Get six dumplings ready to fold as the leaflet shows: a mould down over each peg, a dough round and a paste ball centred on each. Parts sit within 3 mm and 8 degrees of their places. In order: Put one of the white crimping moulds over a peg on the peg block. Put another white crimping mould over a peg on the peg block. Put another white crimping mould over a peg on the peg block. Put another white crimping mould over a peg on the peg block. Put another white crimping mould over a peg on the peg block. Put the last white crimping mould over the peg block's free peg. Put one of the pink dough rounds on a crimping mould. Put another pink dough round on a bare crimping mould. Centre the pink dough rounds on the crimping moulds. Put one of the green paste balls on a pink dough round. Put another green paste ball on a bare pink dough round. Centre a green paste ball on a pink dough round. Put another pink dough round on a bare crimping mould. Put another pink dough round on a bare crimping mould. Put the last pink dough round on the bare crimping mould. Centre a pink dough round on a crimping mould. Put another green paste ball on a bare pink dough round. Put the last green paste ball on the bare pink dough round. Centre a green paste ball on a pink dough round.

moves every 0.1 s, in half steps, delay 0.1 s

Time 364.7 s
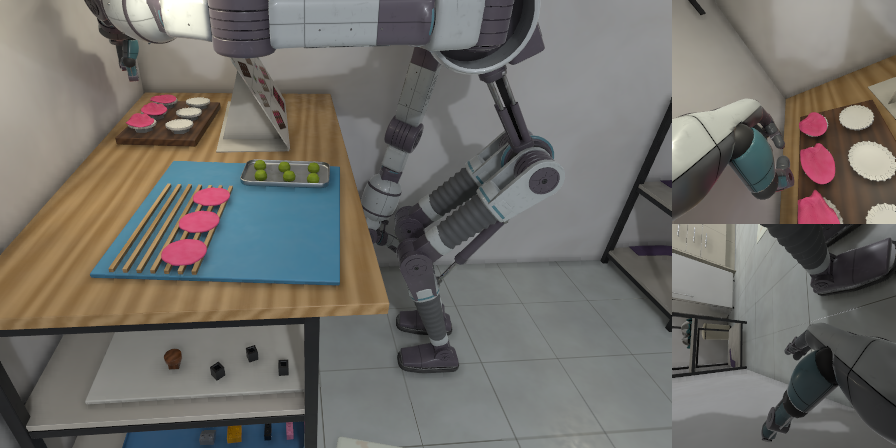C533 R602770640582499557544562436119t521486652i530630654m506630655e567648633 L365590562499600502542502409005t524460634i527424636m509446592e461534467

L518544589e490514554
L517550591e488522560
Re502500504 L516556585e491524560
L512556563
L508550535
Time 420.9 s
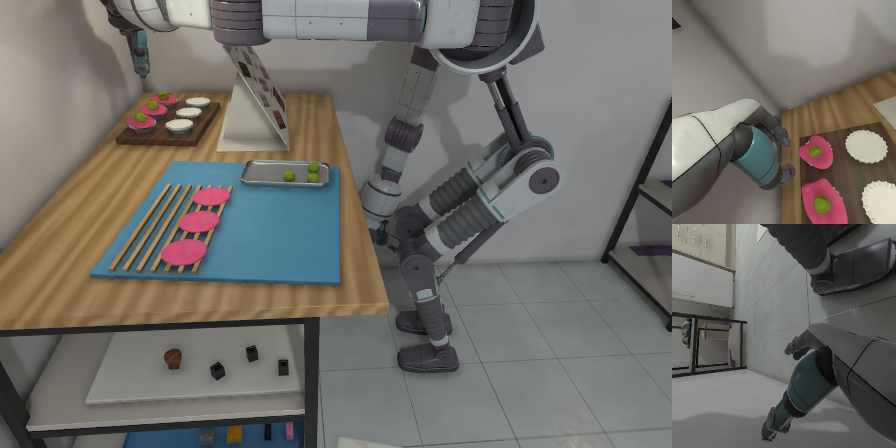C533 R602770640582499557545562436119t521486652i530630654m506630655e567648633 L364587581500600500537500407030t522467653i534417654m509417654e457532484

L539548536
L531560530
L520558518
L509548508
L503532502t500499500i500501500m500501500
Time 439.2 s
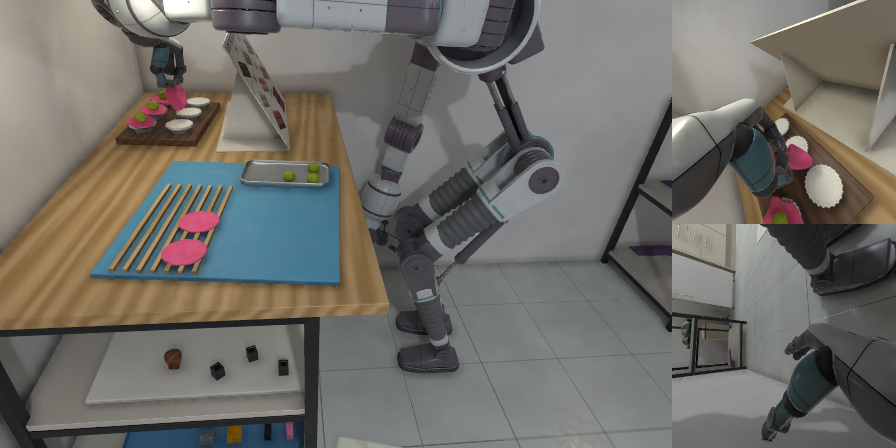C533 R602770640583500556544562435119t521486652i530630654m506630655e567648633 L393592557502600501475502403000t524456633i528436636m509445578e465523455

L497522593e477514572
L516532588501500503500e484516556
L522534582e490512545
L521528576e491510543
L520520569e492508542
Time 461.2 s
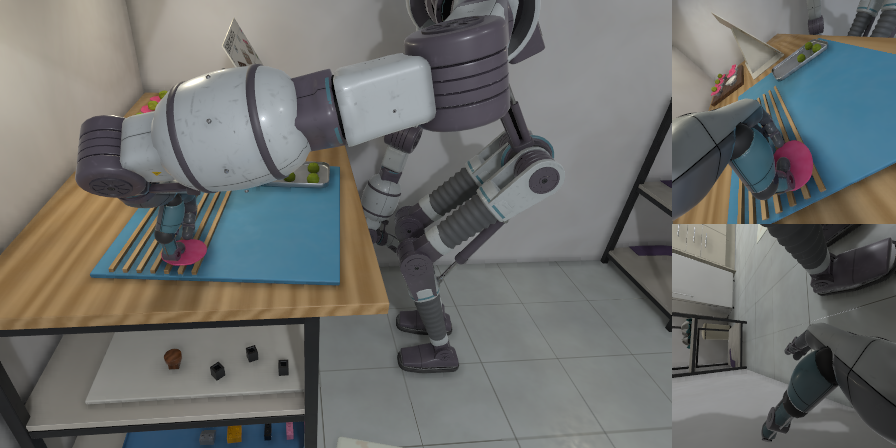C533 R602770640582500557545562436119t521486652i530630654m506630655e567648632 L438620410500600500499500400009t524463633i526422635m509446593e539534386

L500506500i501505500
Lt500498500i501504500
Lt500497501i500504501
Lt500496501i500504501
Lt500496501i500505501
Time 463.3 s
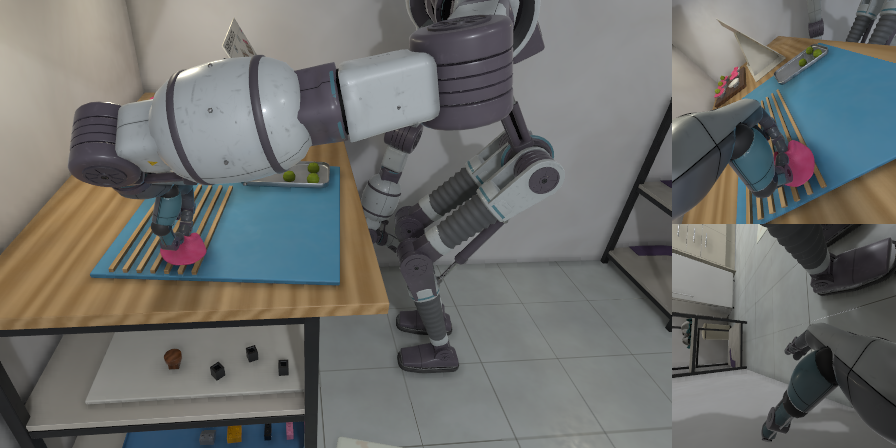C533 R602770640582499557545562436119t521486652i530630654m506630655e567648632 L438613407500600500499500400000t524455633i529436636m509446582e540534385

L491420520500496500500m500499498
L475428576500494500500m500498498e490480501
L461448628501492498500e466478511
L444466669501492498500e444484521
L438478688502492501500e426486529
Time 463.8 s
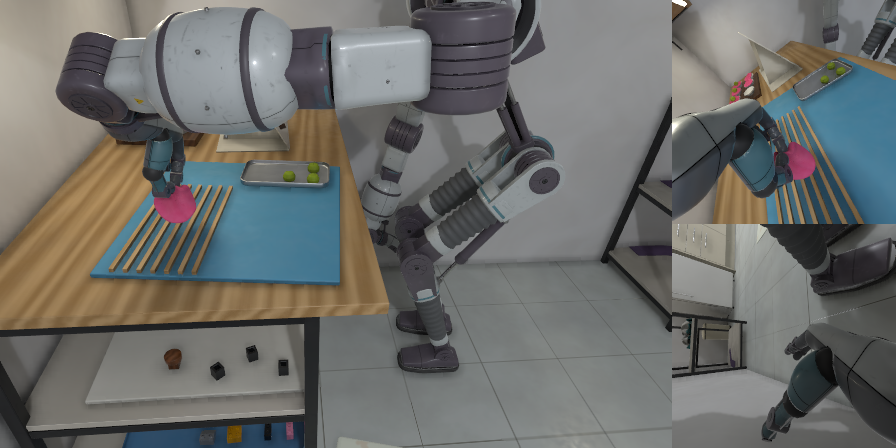C533 R602770640582500557544562436119t521486652i530630654m506630655e567648632 L432596425500600500505500400000t524455633i529436636m509444578e538530386

L438486695502492501500e414486538
L438488695503492502500e406484547
L437492697503492502500e397484559
L438494695503492502500e394484568
L443500684503492502500e398486573
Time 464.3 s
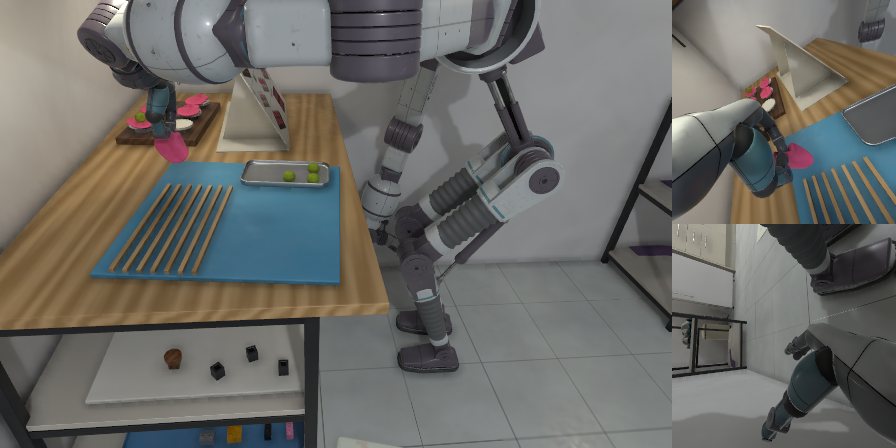C533 R602770640583499556544562436119t521486652i530630654m506630655e567648632 L416593471501600500511500401000t524455633i529436636m509444578e514525397

L449500665503492502500e409488574
L459500636503492502500e427492567
L466500612502494504500e441494558
L474514598e448500555
L480528595e450506554
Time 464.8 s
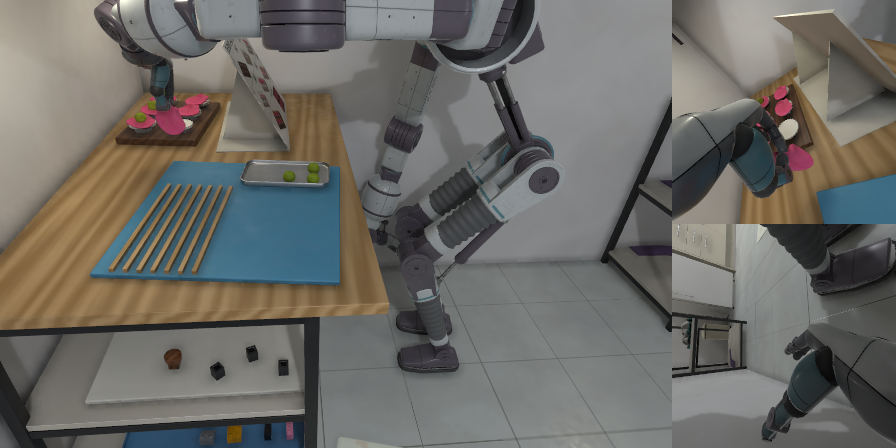C533 R602770640583499556544562436119t521486652i530630654m506630655e567648632 L403593514500600501518501402000t524455633i529436636m509444578e491521416

L483536590e456510553
L484534583e458512552
L485524574e462510550
Re500500500 L488520569e469506547
L489524563502498501500e470510545
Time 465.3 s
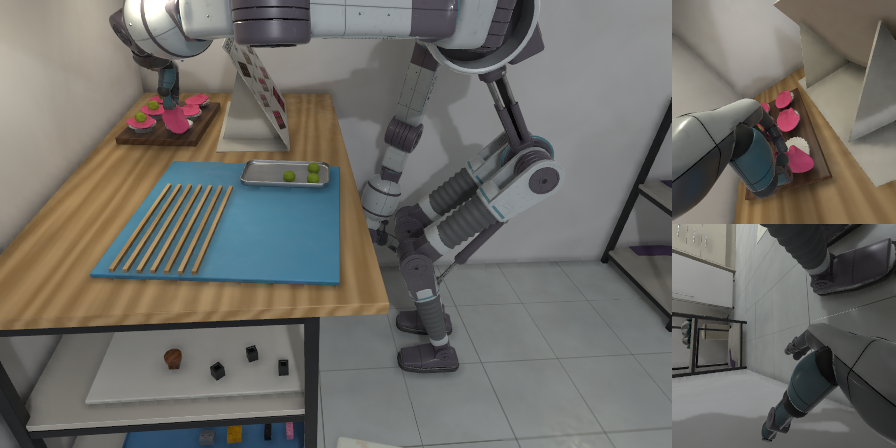C533 R602770640582500557545562436119t521486652i530630654m506630655e567648633 L398600536500600501518501402000t524455633i529436636m509444578e478523431

L490534557e474514541
L492548542e478522534
L493548528e487520523
L499540513
L500522504
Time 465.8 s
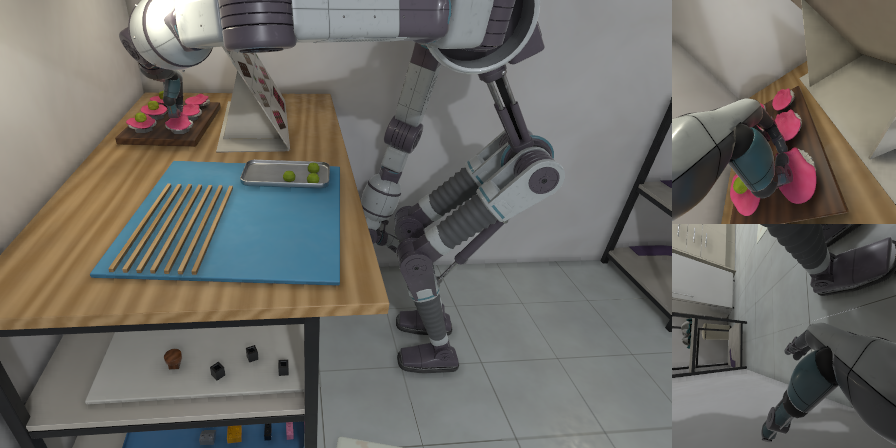C533 R602770640583499556545562436119t521486652i530630654m506630655e567648632 L396611548500600502519502402000t524455633i529436636m509444578e472527441

L500510500
L500504500
hold
hold
hold
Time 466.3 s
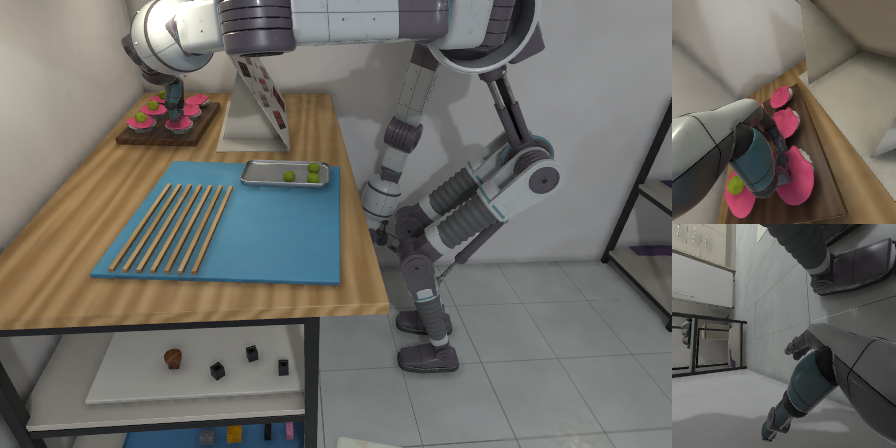C533 R602770640582499557545562436119t521486652i530630654m506630655e567648632 L396613548500600502519502402000t524455633i529436636m509444578e471529441

Lt500498499i499501498m500501503
Lt500502500i498493499m500502509
Lt500505501i498488500m500501508
Li499489501m500502507
Li499494500m499500507
Lt500503500
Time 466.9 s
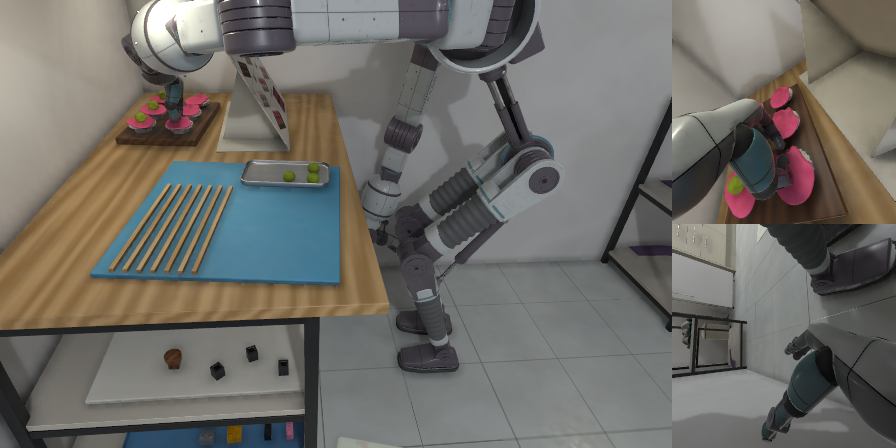C533 R602770640582499557545562436119t521486652i530630654m506630655e567648632 L396613548500600502519502402003t524459633i527424636m509447588e471529441

Lm500499503
L499500502
L498496508
L498492515
L496486519t500499500
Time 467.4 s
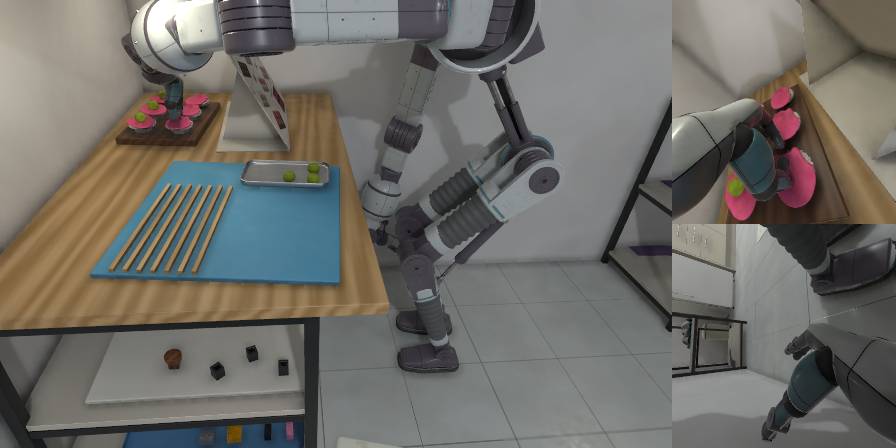C533 R602770640582499557545562436119t521486652i530630654m506630655e567648632 L396612549500600502519502402006t524461633i526423635m509446593e471529442

L497482517
L498480511500504500500
L500478504500506500500
L495466509500508500500e497484510
Re503500506 L486452517500510500500
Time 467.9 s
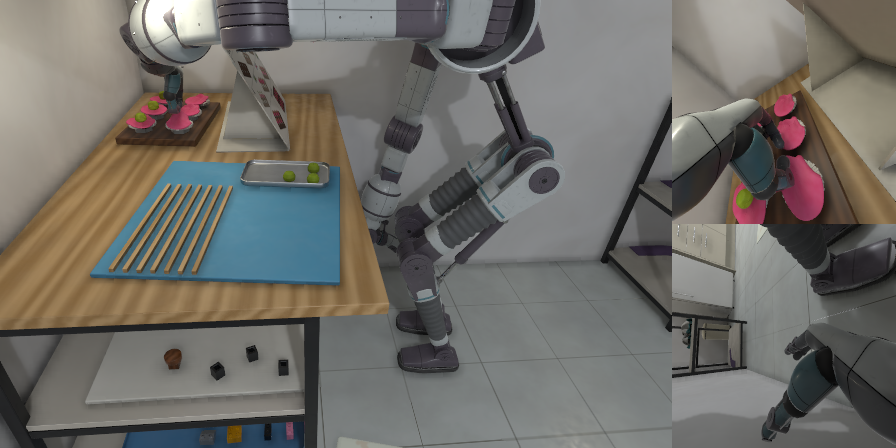C533 R602770640582499557545562436119t521486652i530630654m506630655e567648632 L395607552500600502516502401005t524460633i526423635m509446593e470528444

L471446534500510500500
L459450548500510500500
L450460559500510500500
L448474562498510499500e468502592
L454488556498510499500e471508590
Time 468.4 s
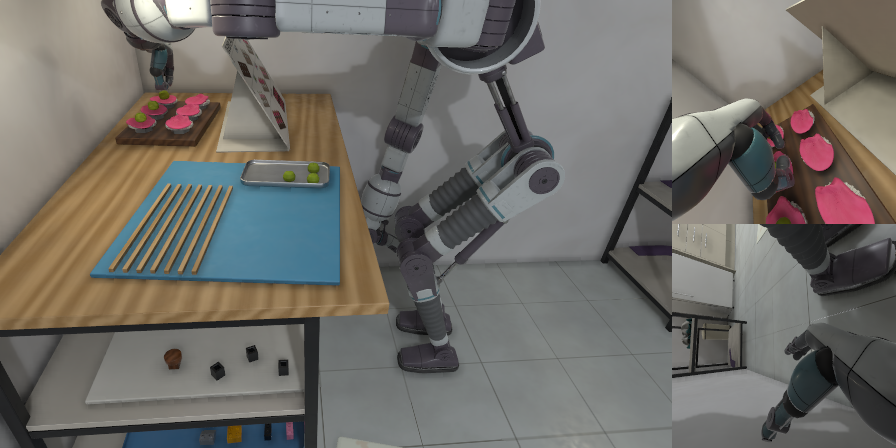C533 R602770640582500557544562436119t521486652i530630654m506630655e567648633 L385594563500600502506502400005t524460633i526423635m509446593e464525457

L463494544500510500500e478512575
L478502526501508503500e487510546
L487500515501506503500
hold
hold
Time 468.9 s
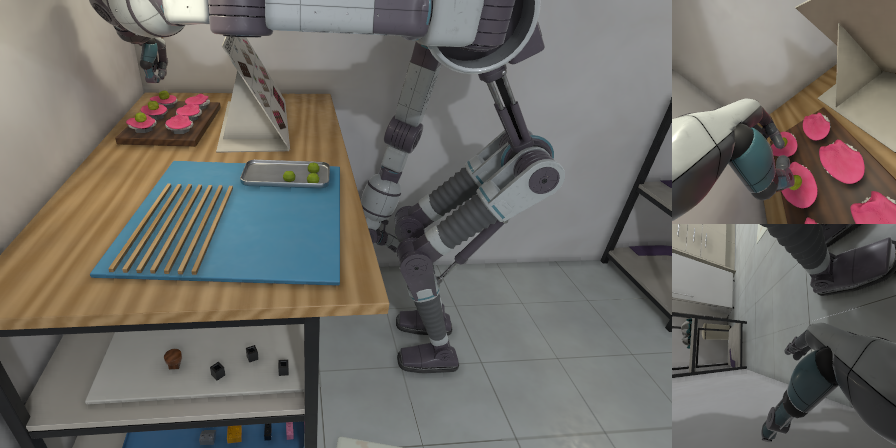C533 R602770640583499557544562436119t521486652i530630654m506630655e567648632 L378593572500600502499502400005t524460633i526423635m509446593e459528474

L498498499
hold
L501500503500502500500
L512508511500506500500
L524516526500508500500
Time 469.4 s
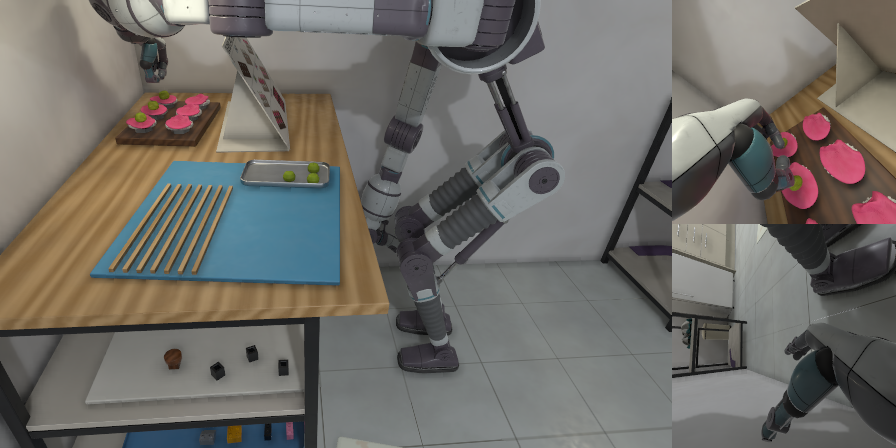C533 R602770640582499557545562436119t521486652i530630654m506630655e567648632 L378593573500600502497502400005t524460633i526423635m509446593e459528475

L540526544500514500500
L555534557500518500500e495512520
L563542566500520500500e495516525
Re501500498 L565546567500520500500e495520529
L550552550500520500500e496526530
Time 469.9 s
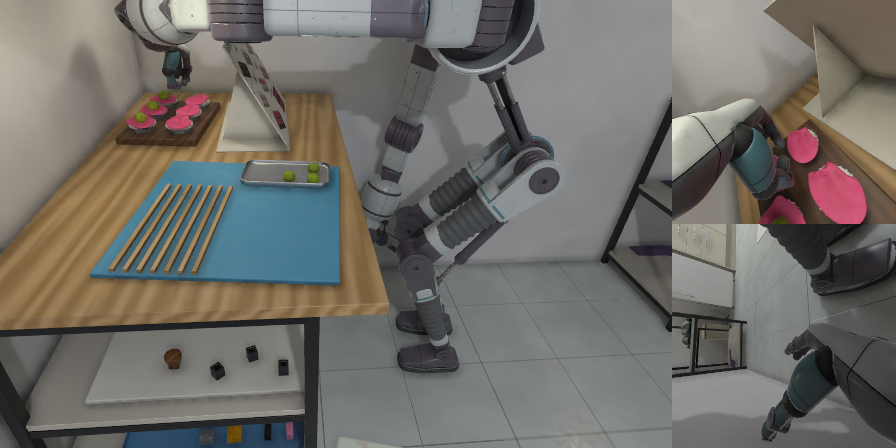C533 R602770640582500557545562436119t521486652i530630654m506630655e567648633 L389601584500600502485502401005t524460633i526423635m509446593e458531479

Re498500496 L528552528500518500500
L510542510501514498500
L504530505501512498500
L501516503
L500514500
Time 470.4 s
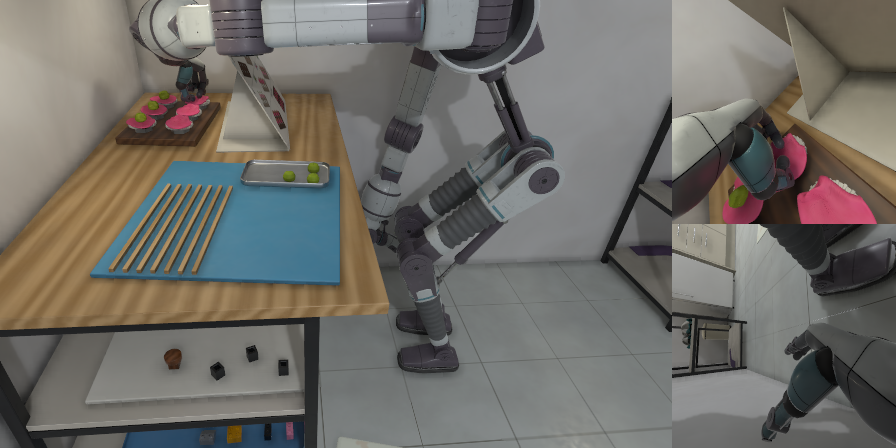C533 R602770640582500557545562436119t521486652i530630654m506630655e567648633 L396613592501600502469502405005t524460633i526424635m509446593e457539485

L502508501
L505508503i500499501
L506508506
L506506506t500500501
hold
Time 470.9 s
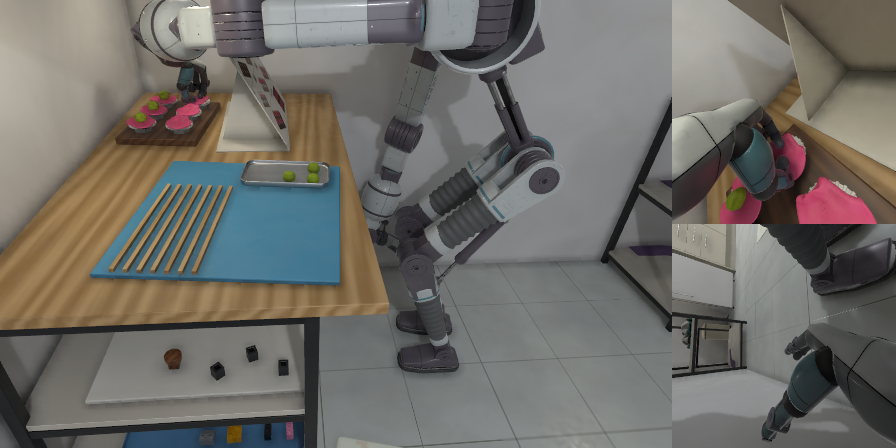C533 R602770640582499557545562436119t521486652i530630654m506630655e567648633 L397613592501600502469502405005t524460633i527424634m509446593e457539486

hold
Lt501500501
L502508501
L502506501t501499501i499498502
L502498501
L502490501t502499501
L502482501
L500472500t501500500i500499500
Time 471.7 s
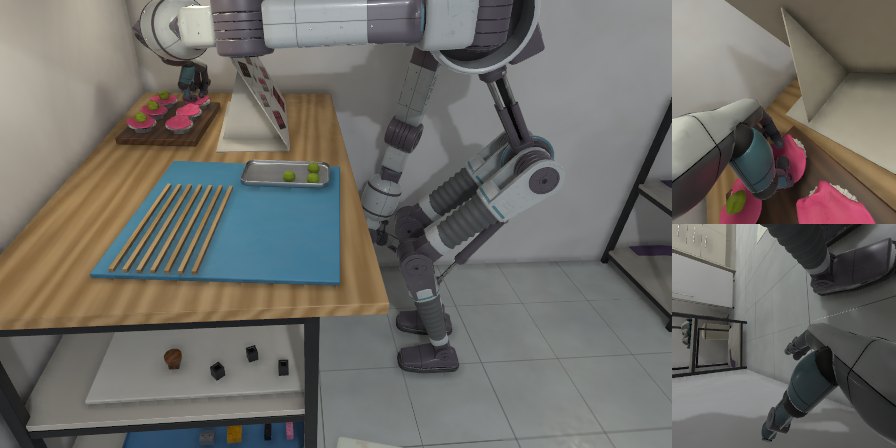C533 R602770640582499557545562436119t521486652i530630654m506630655e567648633 L398612593501600502469502405005t524460634i526423636m509446593e457539486

L496454502t499500499i500501499e498470503
L493438508e497464510
Re500500500 L483422522e496460530
L472422532e496464551
L465438540
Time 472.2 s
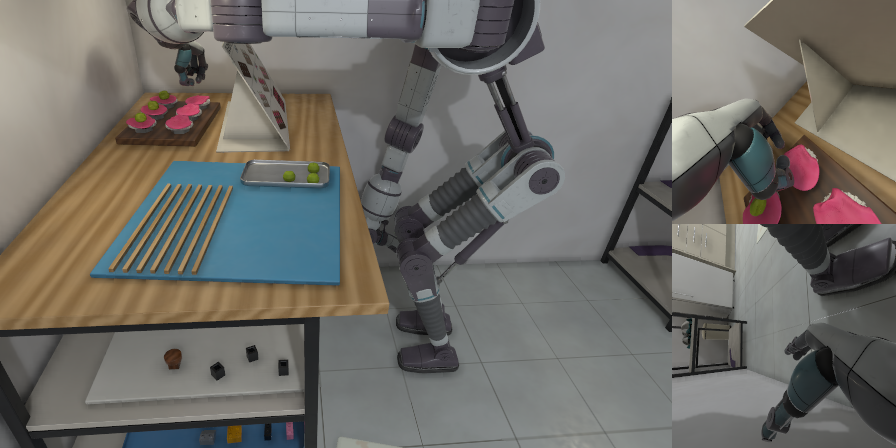C533 R602770640582499557545562436119t521486652i530630654m506630655e567648633 L396599595501600502469502405005t524460633i526423636m509446593e457532488

L467470537
L474490529
L483496518
hold
L499500502
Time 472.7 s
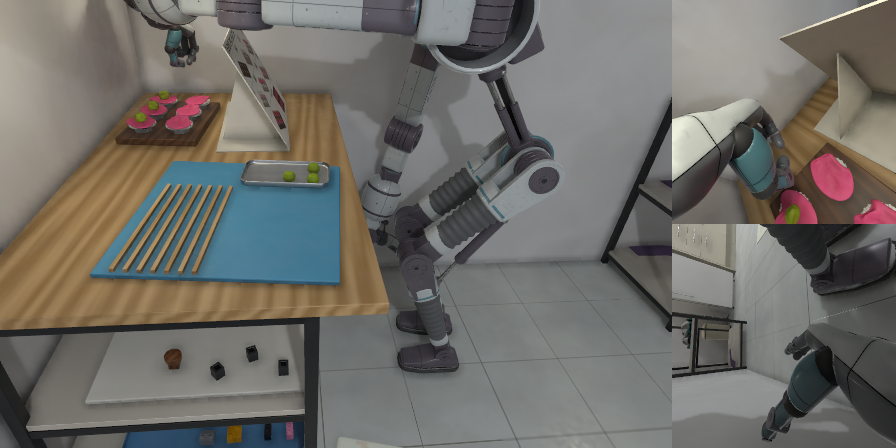C533 R602770640583500556544562436119t521486652i530630654m506630655e567648632 L388590603501600502469502405005t524460633i526423636m509446593e456529502

hold
hold
hold
hold
Lt500504505i500496505m499500505
Lt500515515i498480516m499498523
